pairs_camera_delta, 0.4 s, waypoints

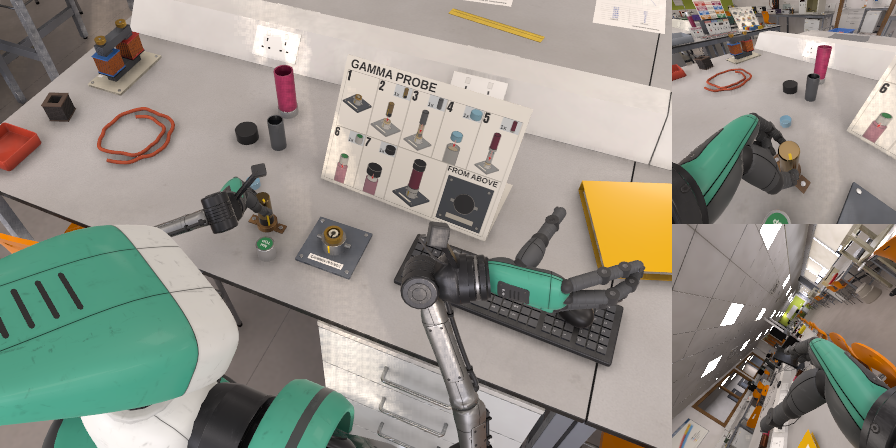R 323 22 715, 82 -54 18, 52 58 -62, 96, tips 15 -12 123, 21 106 124, 4 106 125, -13 107 122, -28 104 102. L -165 -45 1255, 49 27 83, 56 63 -54, 25, tips 15 -19 124, 15 -75 125, 6 -44 74, -10 -40 66, -21 -39 60. Base. Camera 1019, -4 -63 -78

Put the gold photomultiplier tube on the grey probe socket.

R: position x=+0 y=+0 z=+0 | L: position x=+2 y=+0 z=+3 rotation rx=+0.1 ry=+0.0 rz=-0.1 grip=+1 thumb thumb_x=+0 thumb_y=-1 thumb_z=+0 index index_x=+0 index_y=-2 index_z=+0 middle middle_x=+0 middle_y=+0 middle_z=-1 ring ring_x=+1 ring_y=+0 ring_z=+0 little little_x=+1 little_y=+0 little_z=+0 | base forward=+0 left=+0 turn_left=+0.0
